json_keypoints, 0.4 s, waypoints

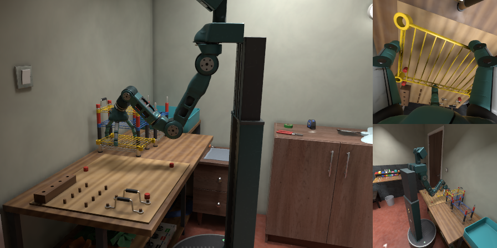R 498 -64 137, 1 -1 -100, -86 51 -1, 148, tips 0 -81 152, 71 41 152, -75 43 151. Base. Camera 227 1478 603, -4 -97 -24, -100 4 2
{"arm": {"points": [497.1, -63.1, 256.6, 569.7, -107.4, 137.4, 425.8, -21.0, 135.8], "thumb": [0.0, -80.7, 152.5], "index": [71.1, 41.1, 152.3], "middle": [-74.7, 43.1, 150.8]}, "base": [0.0, 0.0, 0.000]}

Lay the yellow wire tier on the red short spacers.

{"arm": {"points": [546.8, -98.7, 389.6, 607.0, -153.9, 272.6, 491.8, -50.9, 266.8], "thumb": [-1.0, -57.7, 156.5], "index": [34.2, 22.6, 157.3], "middle": [-31.1, 17.4, 156.6]}}
